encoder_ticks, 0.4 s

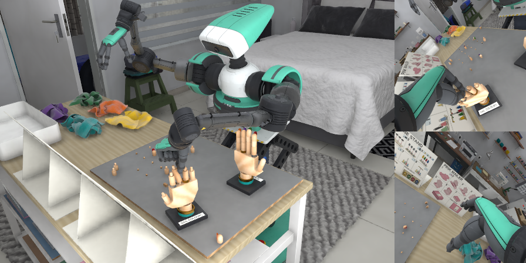R joints 118 63 -49 104 -96 113 -144, 461 -301 1193, 0 -1 -100, 100 0 0, 96, tips 15 -12 123, 21 106 124, 4 106 125, -13 107 122, -28 104 102. L joints 111 32 -81 41 126 -104 -84, 612 218 993, -4 -4 -100, 24 97 -5, 0, tips 14 -40 124, 18 -49 125, 7 -45 62, -10 -43 56, -22 -42 51. Torso joints 160. Base. Camera 1127 874 1512, -60 -67 -44, -72 69 -6
3393,2762,1491,3227,959,3330,407,96,15,-12,123,21,106,124,4,106,125,-13,107,122,-28,104,102,3308,2407,1127,2520,3477,865,1094,0,14,-40,124,18,-49,125,7,-45,62,-10,-43,56,-22,-42,51,160,0,0,2048

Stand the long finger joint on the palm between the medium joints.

3393,2762,1490,3226,958,3330,407,96,15,-12,123,21,106,124,4,106,125,-13,107,122,-28,104,102,3303,2406,1129,2520,3474,868,1092,0,16,-50,120,19,-38,121,7,-45,62,-10,-44,56,-22,-42,51,160,0,0,2048
